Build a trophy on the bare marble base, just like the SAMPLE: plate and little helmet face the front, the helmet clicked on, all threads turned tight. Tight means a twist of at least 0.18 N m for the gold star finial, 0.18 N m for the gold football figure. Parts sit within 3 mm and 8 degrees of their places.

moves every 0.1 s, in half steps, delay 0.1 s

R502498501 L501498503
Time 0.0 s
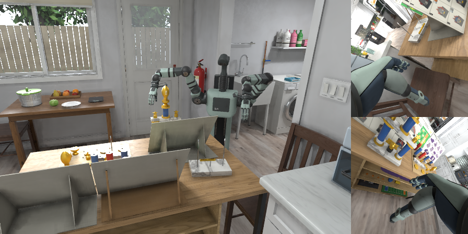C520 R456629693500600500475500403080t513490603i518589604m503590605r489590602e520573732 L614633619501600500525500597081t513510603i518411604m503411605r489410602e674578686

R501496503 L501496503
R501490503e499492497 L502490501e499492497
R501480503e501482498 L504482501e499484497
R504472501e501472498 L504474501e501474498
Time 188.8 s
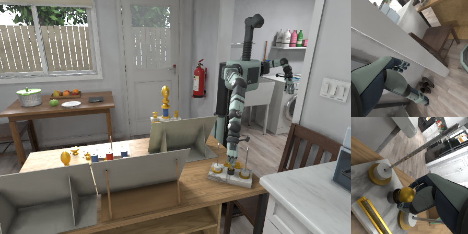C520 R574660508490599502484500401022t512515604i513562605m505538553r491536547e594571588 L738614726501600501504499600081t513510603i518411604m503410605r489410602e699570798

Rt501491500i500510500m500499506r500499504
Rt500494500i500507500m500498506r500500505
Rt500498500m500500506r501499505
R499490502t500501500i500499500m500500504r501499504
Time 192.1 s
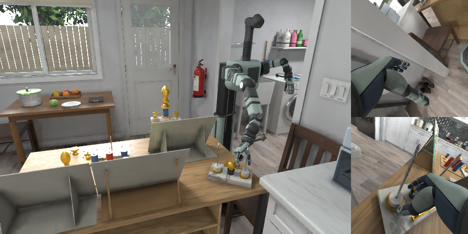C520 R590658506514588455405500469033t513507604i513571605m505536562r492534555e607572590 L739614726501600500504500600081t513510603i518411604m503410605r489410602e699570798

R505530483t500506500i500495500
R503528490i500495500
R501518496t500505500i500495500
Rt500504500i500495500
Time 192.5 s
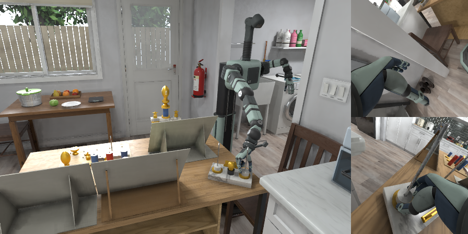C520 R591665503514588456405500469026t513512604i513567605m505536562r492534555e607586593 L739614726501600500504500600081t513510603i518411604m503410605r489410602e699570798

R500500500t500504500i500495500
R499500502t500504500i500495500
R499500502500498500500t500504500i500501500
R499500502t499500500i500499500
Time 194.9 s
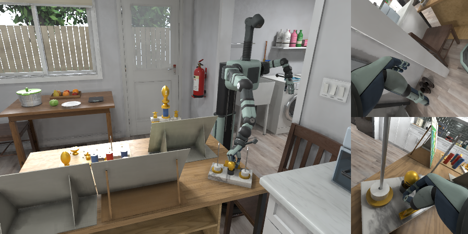C520 R582665514514588455405500469000t511534602i515541602m505538552r492537546e603573589 L739614726500600500504500600081t513510603i518411604m503410605r489410602e699570798

Rt501496501m500499502r500499502
Rm500499504r500499504
Rt501501500i500501500m500499505r500498504
Rm500500502r500499503
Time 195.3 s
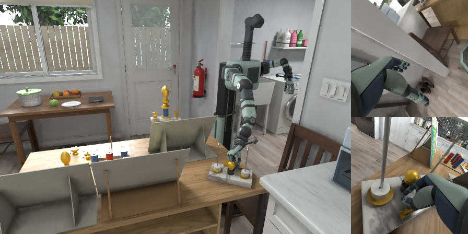C520 R582665514515588455405500469000t512531603i515546604m505537553r492536548e603573589 L739614727501600500504500600081t513510603i518411604m503410605r489410602e699570798

Rt500492502i498510502m500500502r500499504
Rt500480502i498523502m500498504r500499505
Rt500476501i498528502r500499505
Ri499527500m500499504
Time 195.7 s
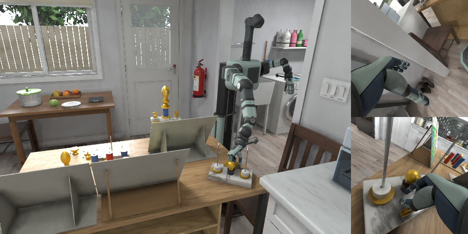C520 R584665514515588455405500468011t512521605i513553606m505536557r492534553e604573589 L739614727500600500504500600081t513510603i518411604m503410605r489410602e699570798

Ri499524499r500500502
Ri500521497m500500502
Ri501518497m500501503
Ri501518496m500501502
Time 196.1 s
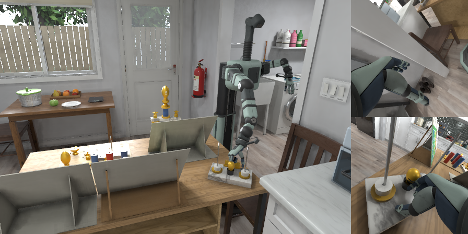C520 R584666514515588456405500468031t513507604i512567606m505536561r492534555e604573589 L739614727500600500504500600081t513510603i518411604m503410605r489410602e699570799

Ri502517497r500500501
hold
Ri503518498
Rt500501500i503518498
Ri503519498
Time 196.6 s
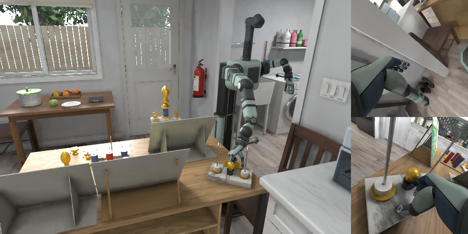C520 R584666514515589456405501469032t513507604i512568604m505537562r492534555e604573589 L739614727500600500504500600081t513510603i518411604m503410605r489410602e699570798

Ri504519498
Ri504520498
hold
Ri505521498r499500501
Ri505522498
hold
Ri505522498r500499501
Ri506523497
hold
Ri506524497
hold
Ri506525496
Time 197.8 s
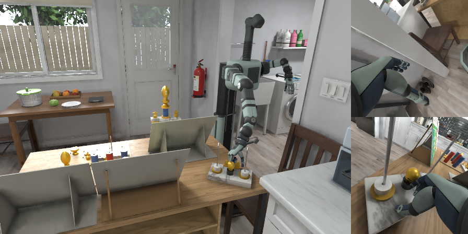C520 R584666515515589457405501469032t513508604i512568605m505537562r491533556e604573589 L739614727500600500504500600081t513510603i518411604m503410605r489410602e699570798

Rr501500500
R482498490i506526496
Rr501501500
Ri506527495
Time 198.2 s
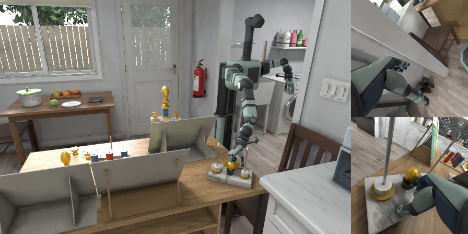C520 R584666515515589457405501469032t513508604i513568605m505537562r491533556e604573589 L739614727500600500504500600081t513510603i518411604m503410605r489410602e699570798

hold
Ri505527494
hold
R484498491t500504500i500506499
R486494491t500508501i499497500
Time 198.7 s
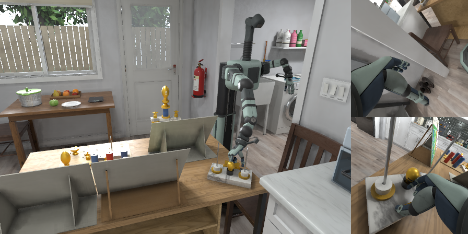C520 R584665515515589456405501468032t513508604i514569606m505537562r492534556e604573589 L739614727500600500504500600081t513510603i518411604m503410605r489410602e699570798

R488492490t500511500i499492499
R493490489t500508500i500493500
R499490491t500508499i501494499r500500499
R502488492t501516496i502486496m500500498r500500497
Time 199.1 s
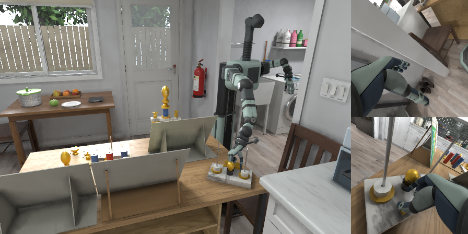C520 R583665514514589456405500469018t513517604i512559605m505537562r492534556e604572589 L739614726501600500504500600081t513510603i518411604m503410605r489410602e699570798

R506484494t502526492i504477492m500500497
R507482498t502525491i504478491
R505480504t499491503i499511504m500500502r500500502
R503472505i498515505m500500502
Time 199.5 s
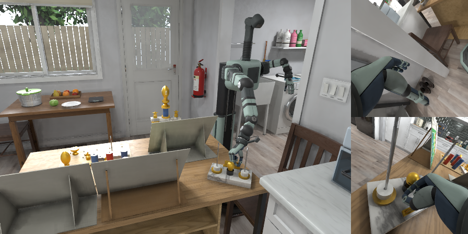C520 R584662513515588455405500469000t514535600i515543600m505537560r492534553e604570589 L739614726500600500504500600081t513510603i518411604m503410605r489410602e699570798

R501472503498500499500t499485504i498515504
R499478496494500498500t500488501i499511501m500500501
R500486487492500498500t500489500i499510500
R499490485490500497500t500488500i500511500
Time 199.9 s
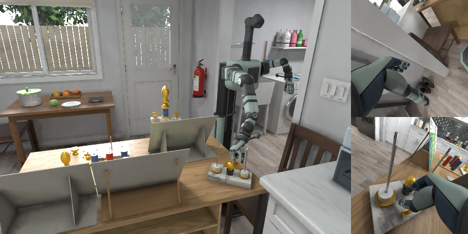C520 R585657512515587454405500468014t512521604i513559605m506537562r492534555e604565589 L739614727501600500504500600081t513510603i518411604m503410605r489410602e699570798

R499490483490500499500t500490500i500509500
R499490485490500499500
R499492489490500497500i500505500
R499494496
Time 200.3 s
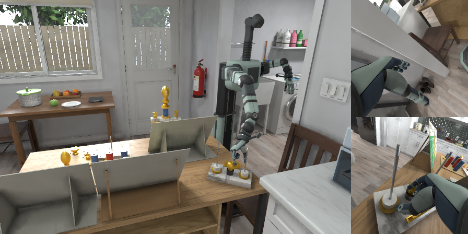C520 R585655509516584448405499469031t512509604i513569605m506536562r492534555e604566589 L739614726501600500504500600081t513510603i518411604m503410605r489410602e699570798

Ri500501500
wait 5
R497500501
hold
hold
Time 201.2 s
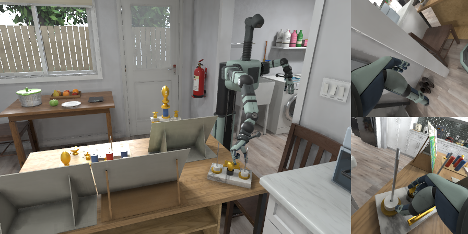C520 R585655508517582446405499469033t513508604i513572605m506536562r492534555e603566589 L739614726501600500504500600081t513510603i518411604m503410605r489410602e699570798

R497498501
hold
R500500500
R510506495
R521516488503502499500
R521520479
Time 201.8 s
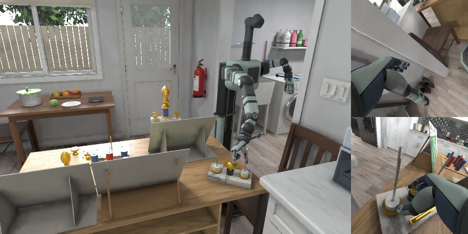C520 R587656507517582446405499469033t513508604i513572605m506536562r492534555e604567589 L738614726501600500504500600081t513510603i518411604m503410605r489410602e699570798

R514522475
R509522478
R506524481t500502500i500499500
R503524484t500506500i500495500
